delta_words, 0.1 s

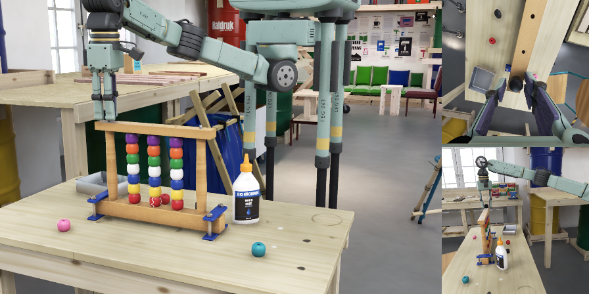R -253 161 1061, 0 100 0, -16 0 -99, 35. Camera 414, 0 23 97, 100 0 0

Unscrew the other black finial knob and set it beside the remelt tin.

R cw 13 close 35
